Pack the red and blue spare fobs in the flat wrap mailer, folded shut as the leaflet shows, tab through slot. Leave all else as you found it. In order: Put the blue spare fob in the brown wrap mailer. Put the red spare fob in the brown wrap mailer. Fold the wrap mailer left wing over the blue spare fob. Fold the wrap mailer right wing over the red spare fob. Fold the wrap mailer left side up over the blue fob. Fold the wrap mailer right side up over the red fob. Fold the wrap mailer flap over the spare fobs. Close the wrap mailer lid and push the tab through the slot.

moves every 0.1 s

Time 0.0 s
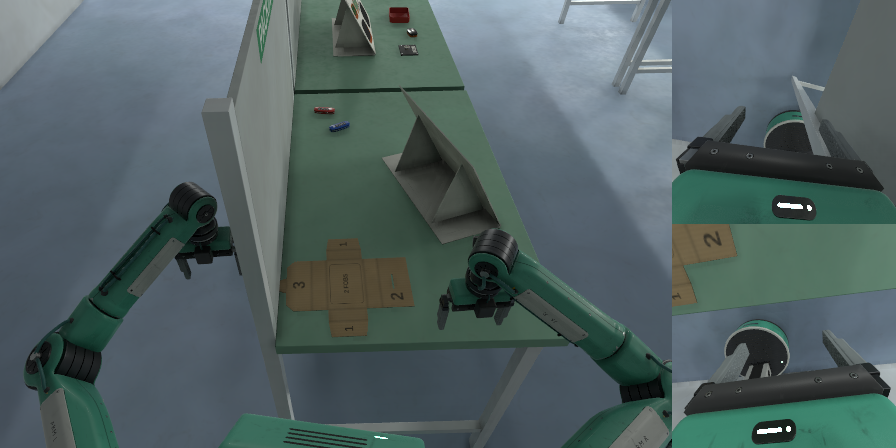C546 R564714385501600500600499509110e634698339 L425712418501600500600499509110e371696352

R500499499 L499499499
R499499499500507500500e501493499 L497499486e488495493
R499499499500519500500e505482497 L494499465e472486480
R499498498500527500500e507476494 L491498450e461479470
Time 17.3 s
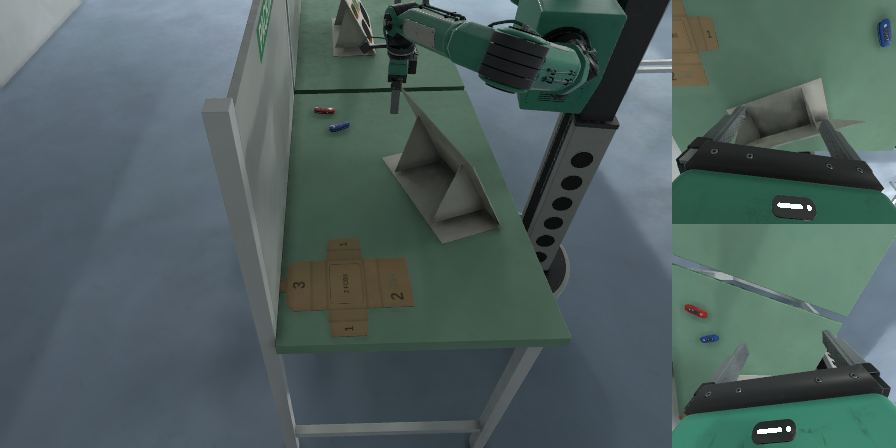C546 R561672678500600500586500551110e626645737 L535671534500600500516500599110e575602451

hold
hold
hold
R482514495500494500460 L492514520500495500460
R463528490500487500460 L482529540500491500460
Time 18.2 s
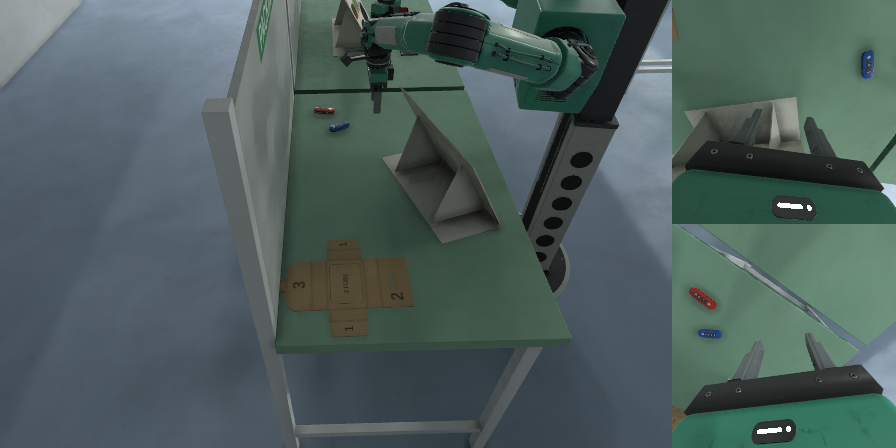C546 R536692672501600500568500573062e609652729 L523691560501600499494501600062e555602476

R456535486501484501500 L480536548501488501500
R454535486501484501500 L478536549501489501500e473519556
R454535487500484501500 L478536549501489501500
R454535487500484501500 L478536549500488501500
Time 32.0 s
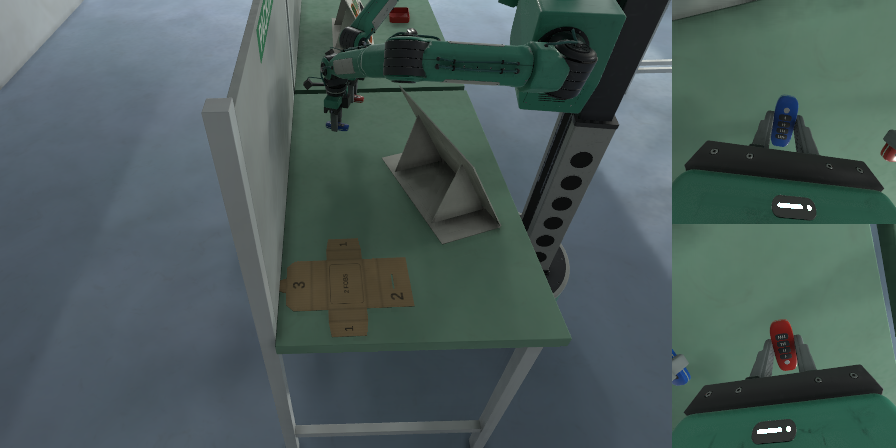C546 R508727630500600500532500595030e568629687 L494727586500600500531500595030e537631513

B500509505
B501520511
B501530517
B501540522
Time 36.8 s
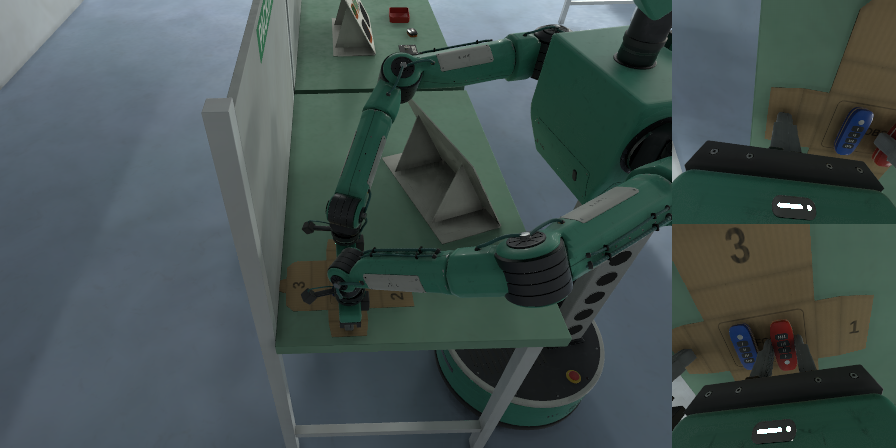C546 R499745446500600500496500600030e535647521 L501747405500600500495500600000e572644367

R500510502499499500520 Le497504505
hold
R501501501500500500500
hold
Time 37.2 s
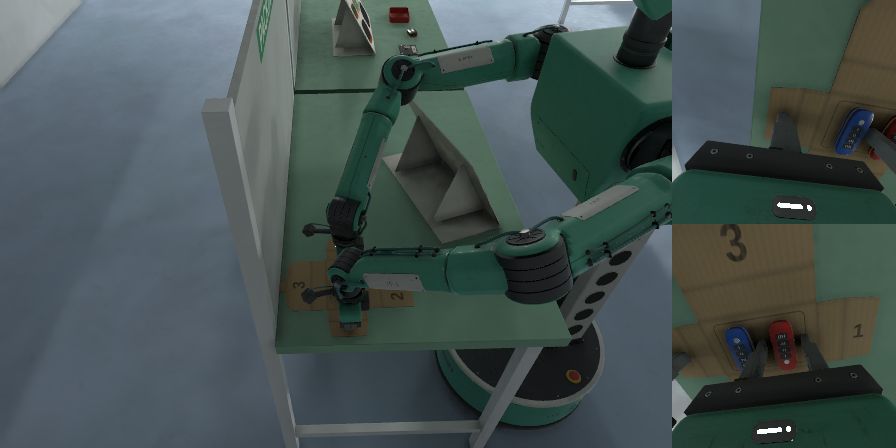C546 R499747446500600500495500600050e535648520 L501747405500600500495500600000e572644367

R501498501
R500489500
R500480504500500500460
R499482520500500500460
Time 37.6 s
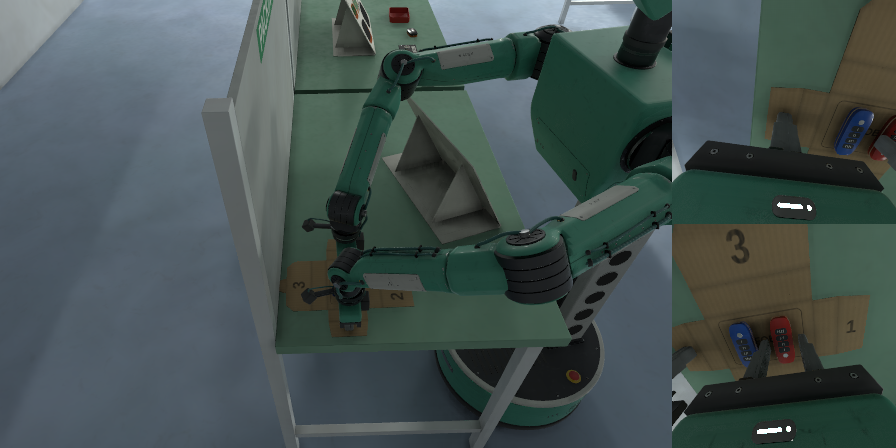C546 R499742447500600500495500600031e535645521 L501747405500600500495500600000e572644367

R498491538500500500460
R497501548
R498506547
R499512539e498502527
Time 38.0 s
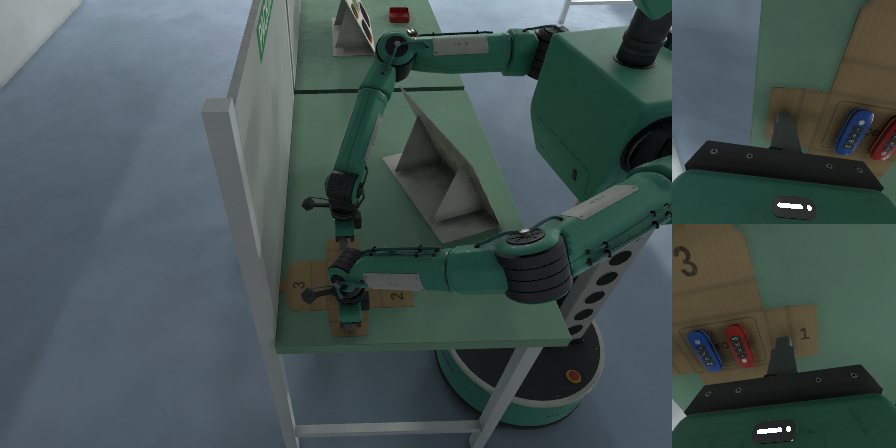C546 R498742466500600499495501600000e532641537 L501747405500600500495500600000e572644367

R499516528e500504517
R500516515e500509506
R500511505
R500506501
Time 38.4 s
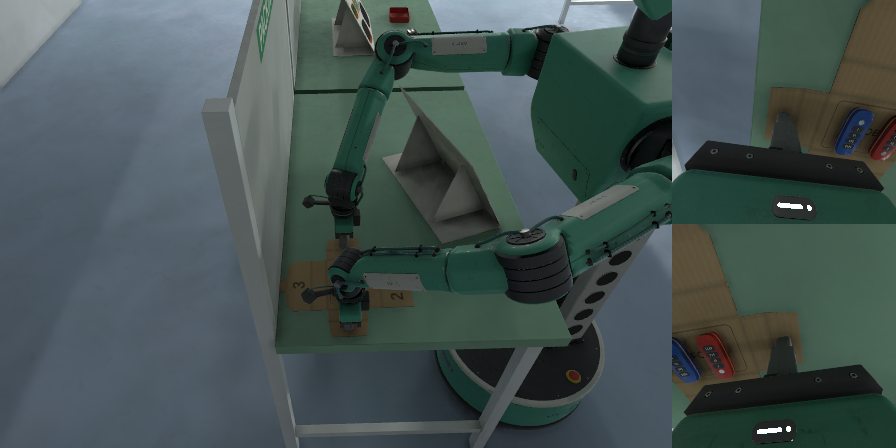C546 R498747471500600499495501600000e532643542 L501747405500600500495500600000e572644367

hold
hold
R500504501 L502504501
R502502501 L503503501
R509502502 L510503501e504506494
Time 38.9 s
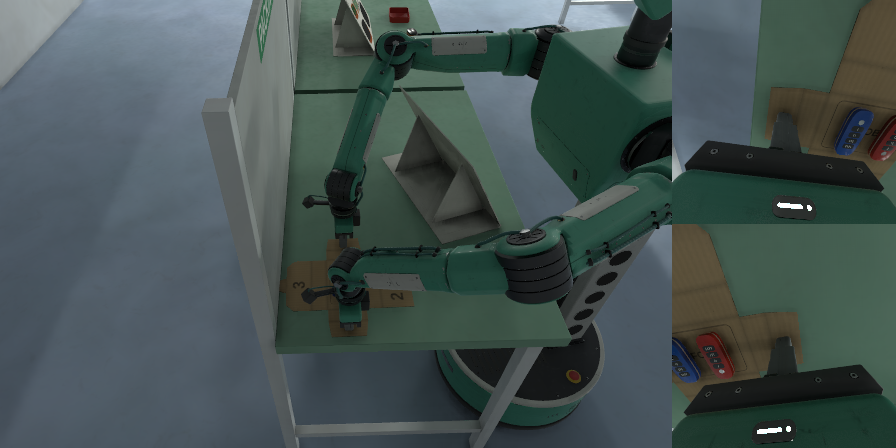C546 R498747471500600500495500600000e532643542 L501747405500600500495500600000e572644367

R518502502 L519503502e509506487
R525502502 L526503502e509505486
R527502502 L528503503e507501489
R527502502 L528503503e506497491
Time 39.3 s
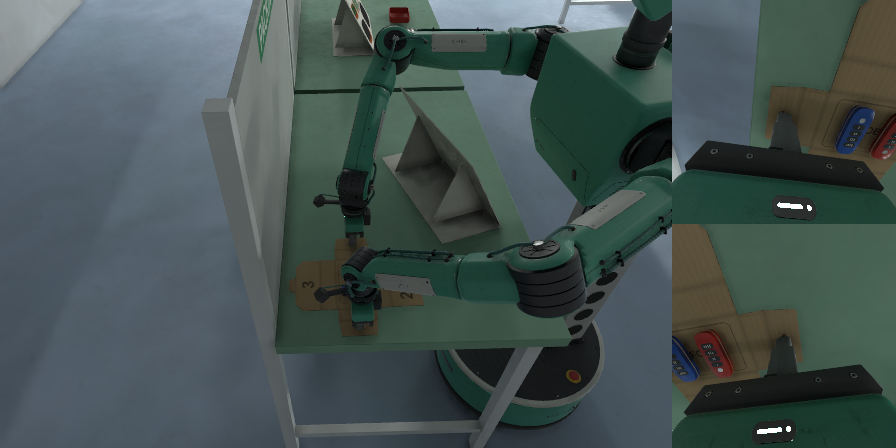C546 R506747472499600500495500600000e532640544 L509746405499600500495500600000e576643361

R528502503 L529503503
R529502502 L530503503
R530502502e500504506 L530503502e510504486
R528502502e500510509 L529503502e512509485
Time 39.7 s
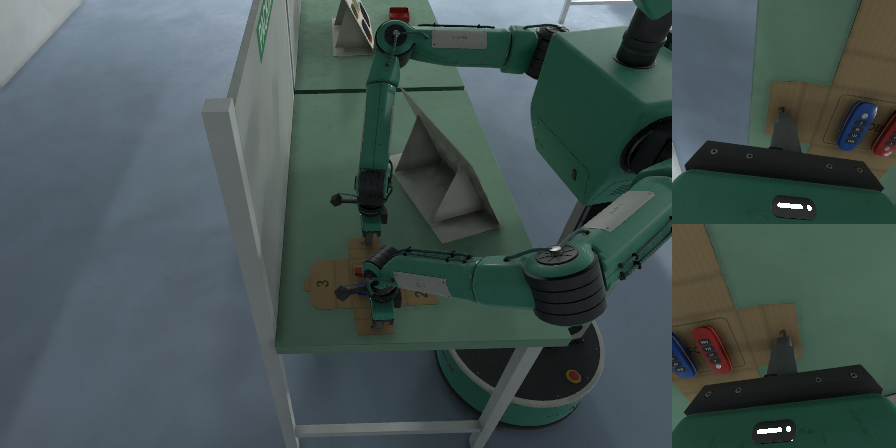C546 R517747473500600500495500600000e533638546 L520746406500600500495500600000e580641355

R525502502e500509507 L527503502e511508487
R522502502 L524503503e507504492
R518501502 L520502502
R510496504 L510497498
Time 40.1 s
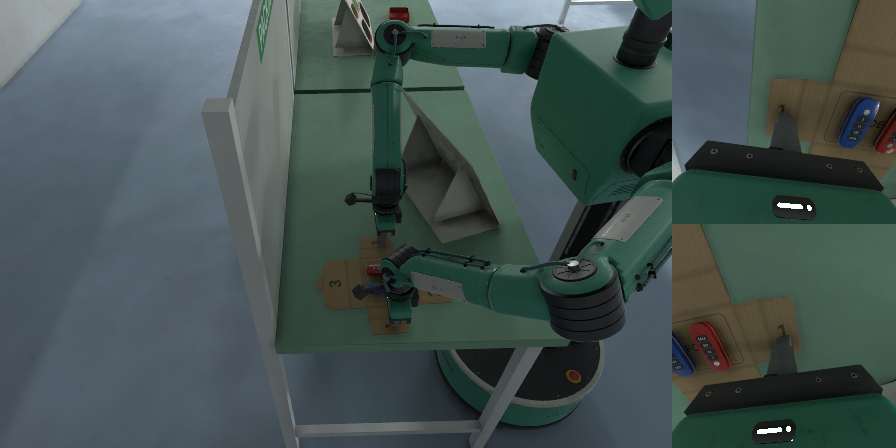C546 R526747473500600500495500600000e533639549 L529746407500600500495500600000e585642350

R501491508 L502492492
R497490519 L500491481
R497494528 L502495473
R499502523 L502501478
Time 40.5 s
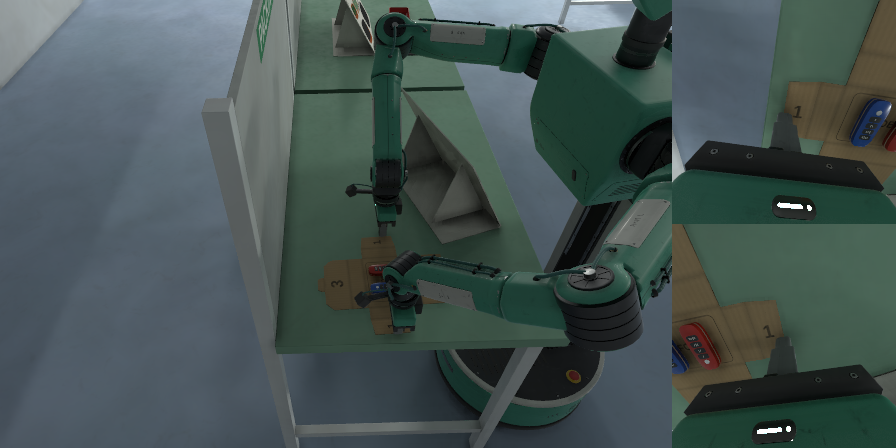C546 R526744480500600500495500600000e534636556 L530744399500600500495500600000e589641346

R500507512 L501506489
R501509505 L501509496e497504502
R500507502 L501508499
R501504501
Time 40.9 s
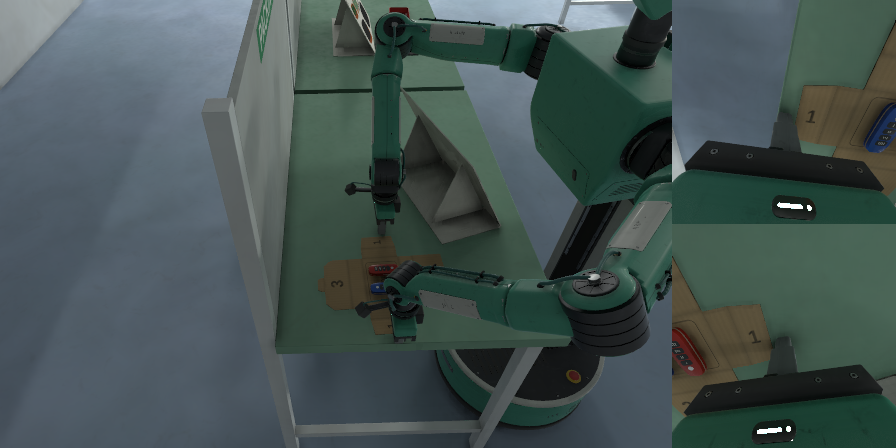C546 R526747484500600500495500600000e534638558 L530747396500600500495500600000e590642345

R501501500
hold
hold
R492500498500499500500 L496501501500499500500
R485500496500497500500 L493500502500498500500
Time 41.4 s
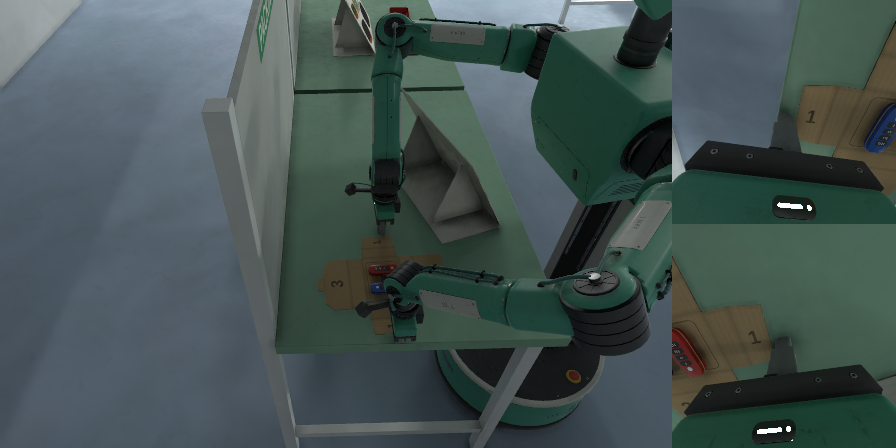C546 R525747483500600500495500600000e534638558 L530747396500600500495500600000e590642345

R488500493 L493500506
R496500491 L496500509
R501500493 L499500508
R501499497 L501499505
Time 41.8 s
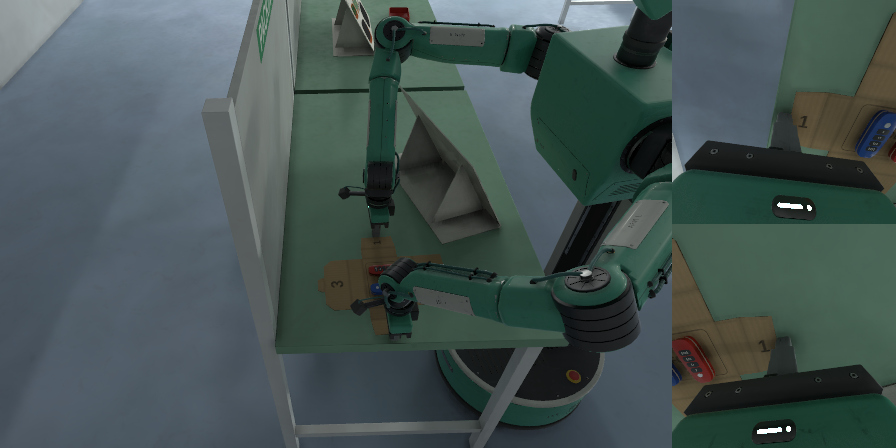C546 R521747481500600500493500600000e533639555 L528747398500600500493500600000e588642347

hold
hold
R501496498 L501496504
R501492498 L501492504
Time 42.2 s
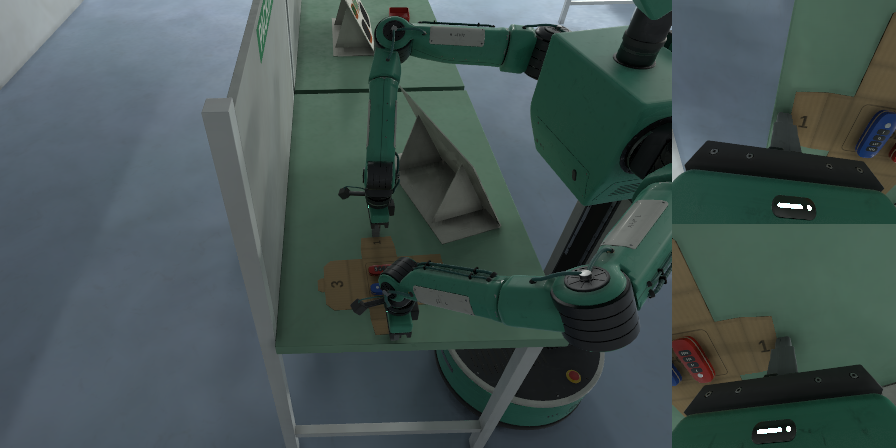C546 R521747481500600501493499600000e533639555 L528747398500600499493501600000e588642347

R501489497 L501489505
R502488496 L501488505
R502488495e500493497 L500489506
R502489494 L500489507
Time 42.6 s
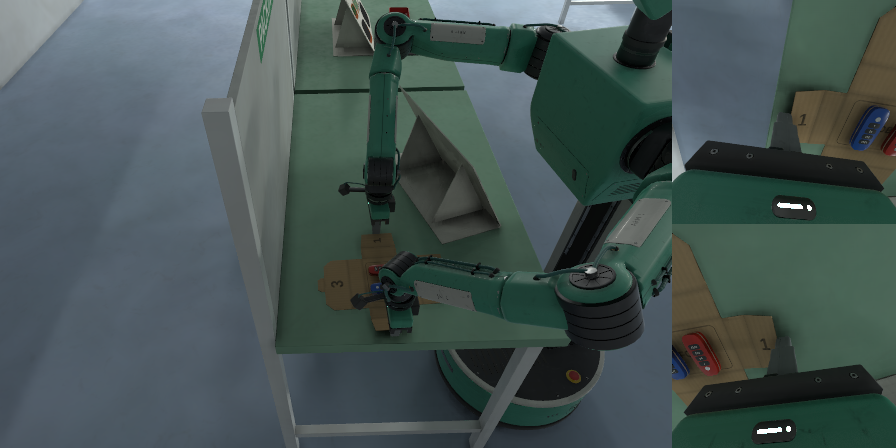C546 R521743480500600501493499600000e534636556 L528742399500600499493501600000e588640347

R501491492497500500500 L501491509503500501500
R501494491495500500500 L501494510504500501500
R501496494 L501497507
L501499505502500500500
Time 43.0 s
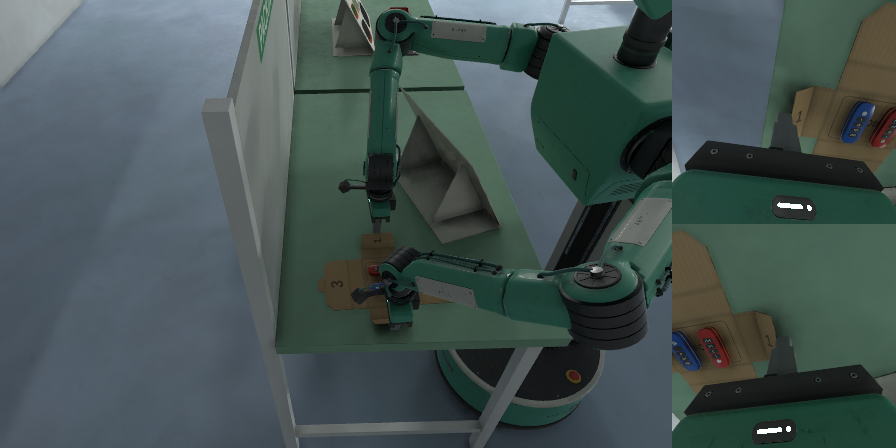C546 R521740478500600497493503600000e534635556 L527740401500600502493498600000e589639346

hold
hold
R502497493497499500500 L500497509503500500500e497498503
R503493486495500500500 L500493516505500500500e497498503
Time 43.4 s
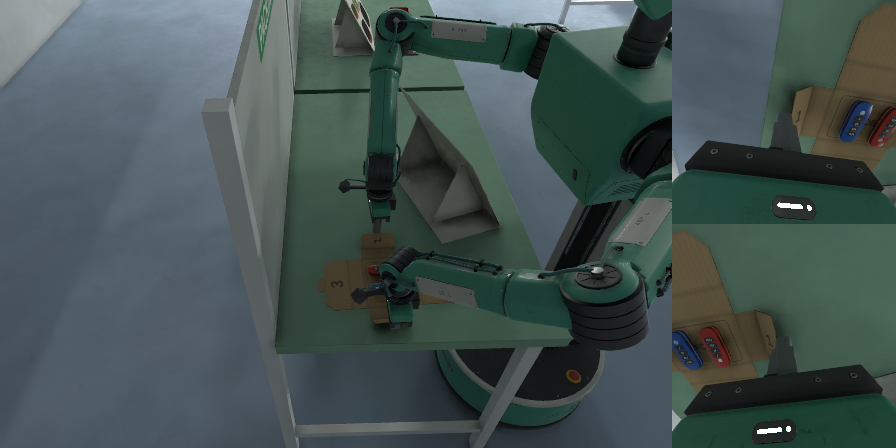C546 R521739477500600496492504600000e534635556 L527739402500600504493496600000e589639346

R503494481494500499500 L500494521505500500500
R502497480495500499500 L500498521505500500500
R502501481 L500501520
R503505482 L500505519
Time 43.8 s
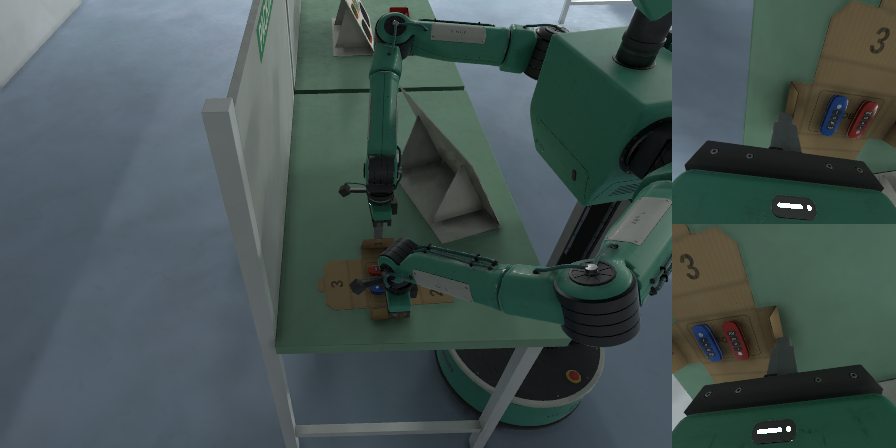C546 R522738469501599490493510599000e533636553 L527738410500599510493490599000e587640348

R503509485501500501500 L500508517498500500500
R502509490503500501500 L500509512496500500500
R501500502504500500500 L501500500
R500491515503500500500 L502491486497500500500
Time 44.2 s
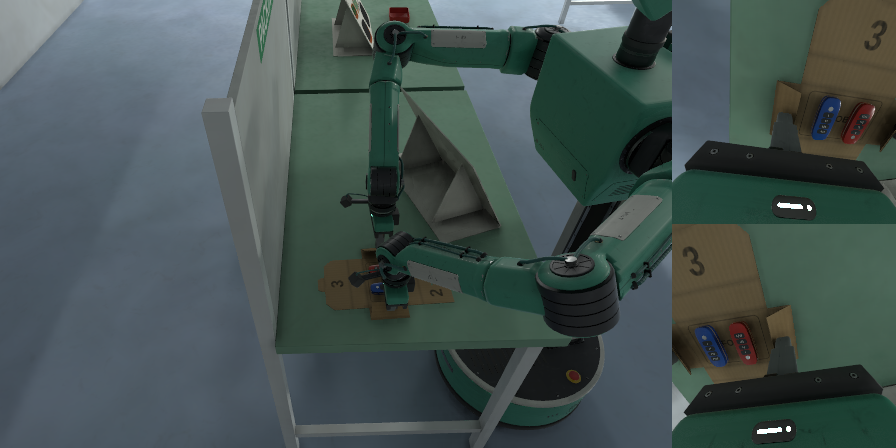C546 R522741465501600494492506600000e533638547 L527741414500600507493493600000e584641352

R499493527503500501500e502491516 L503493474496500500500e507491492
R499503531504500501500e502495516 L504503470496500500500
R499517522504500500500e500506504 L502516480496500500500
R500524506 L501523494
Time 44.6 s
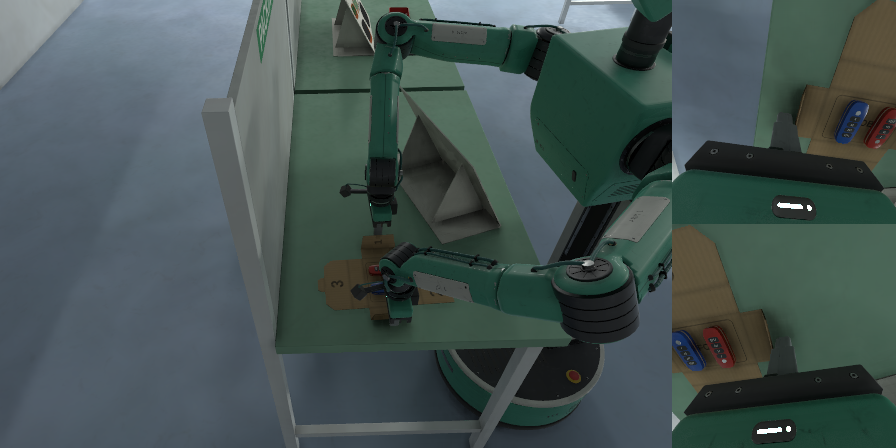C546 R522742475500600499492501600000e533636552 L528742404500600501493499600000e587639349

R501518492 L499518508
R502508485501500500500 L500509515499500500500
R501505486 L499503515
R501498493 L500499509
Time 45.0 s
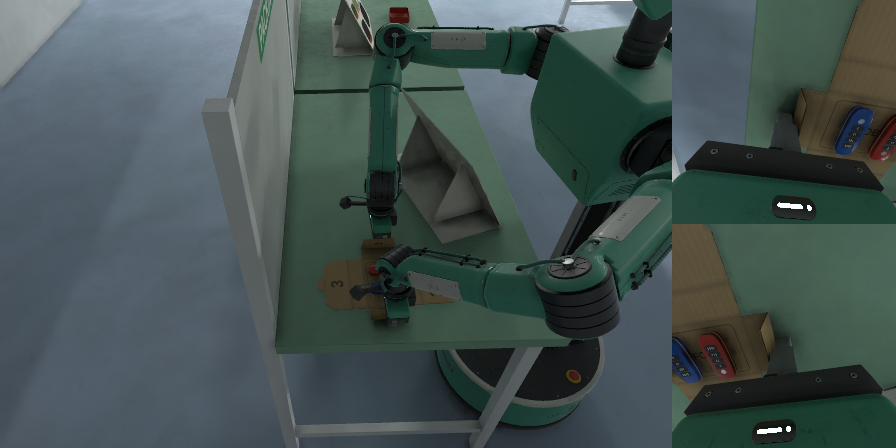C546 R522747471500600501492500600000e533640546 L527747407500600500493500600000e583642352

R501495497 L501495506
R501491498 L501490505
R501487495497500500500 L500487506503500500500
R502485493495500500500 L500486508505500500500
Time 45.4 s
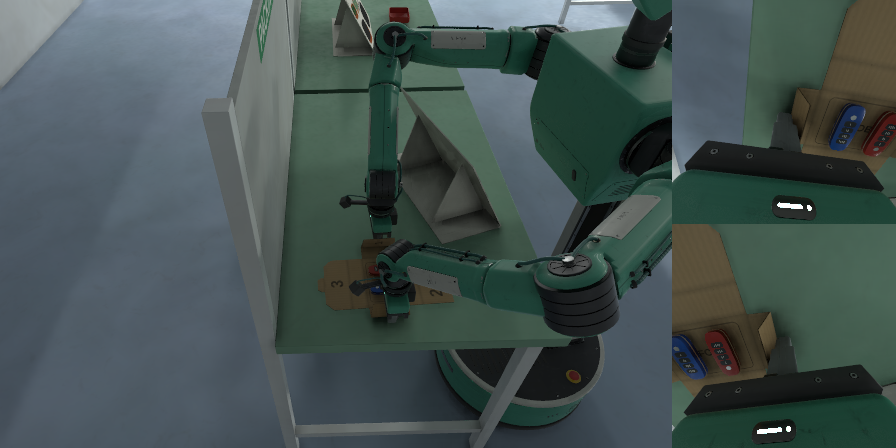C546 R522745470500600500493500600000e533638547 L527744409500600500492500600000e583641352

R502486489491500500500 L500487512508500501500
R502488485488500499500 L500488516511501501500
R502492483486500499500 L500493519513501501500
R502497482486500499500 L500498520515500501500e506512494
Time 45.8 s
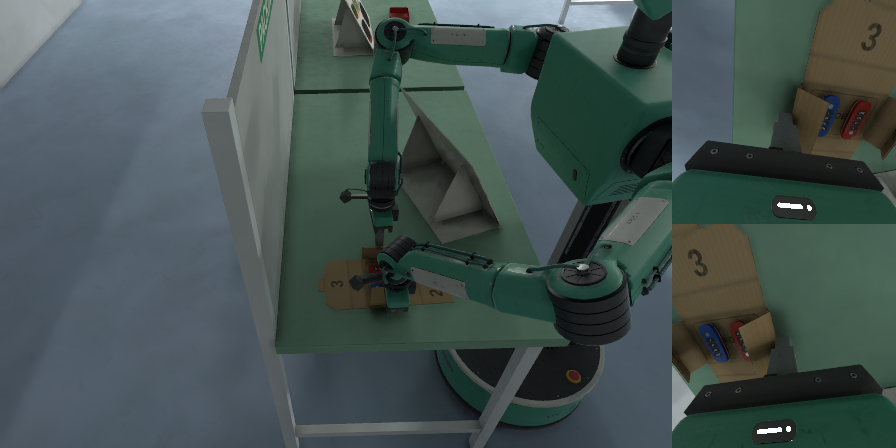C546 R522740464501599485493515599000e533639552 L527739414499599514493486599000e586642349

R502502482486500499500 L500503519515500501500
R502505483486500499500 L499505518514500501500
R503510487490500499500 L501510514510500501500
R502511491494500500500 L501511511
